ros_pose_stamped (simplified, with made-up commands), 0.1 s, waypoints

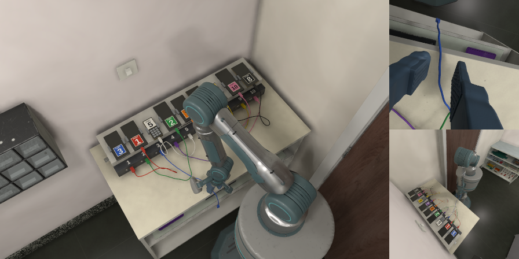R 317 114 858, 8 16 -98, 2 99 16, 32. Base. Camera -120 429 2403, 42 -24 -88, -55 -84 -3
pose: {position: {x: 0.3166, y: 0.1135, z: 0.8577}, orientation: {x: 0.011, y: 0.996, z: 0.079, w: 0.037}}
gripper: {position: 0.0320}
base: {forward: 0.0000, left: 0.0000, turn_left: 0.000}

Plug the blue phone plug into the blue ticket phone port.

pose: {position: {x: 0.2921, y: 0.1061, z: 0.8438}, orientation: {x: 0.008, y: 0.998, z: 0.069, w: 0.004}}
base: {forward: -0.0002, left: 0.0000, turn_left: 0.000}
